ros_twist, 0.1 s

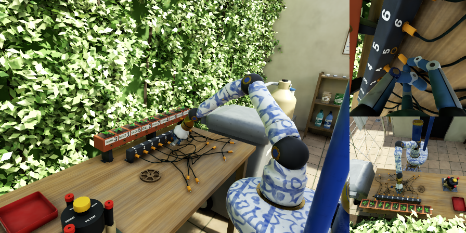R 680 -166 40, 56 0 -83, -83 1 -56, 15, tips 0 29 102, 9 2 143, -8 2 143. Base. Camera -19 768 602, 56 -76 -32, -79 -61 4

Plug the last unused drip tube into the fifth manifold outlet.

twist: {linear: {x: 0.004, y: -0.006, z: -0.003}, angular: {x: 0.02, y: -0.33, z: -0.08}}
gripper: {position: 0.000}
thumb: {thumb_x: 0.000, thumb_y: 0.000, thumb_z: 0.000}
index: {index_x: 0.000, index_y: 0.000, index_z: 0.000}
middle: {middle_x: 0.000, middle_y: 0.000, middle_z: 0.000}
cmd_vel: {linear: {x: 0.000, y: 0.000}, angular: {z: 0.00}}
